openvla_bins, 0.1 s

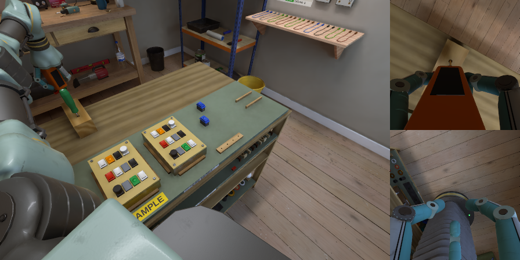R 517 255 357, 0 70 72, -14 71 -69, 38, tips 0 -27 146, 23 14 146, -23 13 147. L -522 -185 723, -13 58 80, -14 -81 57, 33, tips 0 20 142, 24 -26 145, -12 14 135. Base. Head 36 46. Camera 582, 0 -69 -72

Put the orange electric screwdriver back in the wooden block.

128 128 128 128 128 128 68 128 128 128 128 128 128 128 128 128 127 128 130 130 128 128 33 128 130 129 130 126 130 126 127 130 128 128 128 128 128
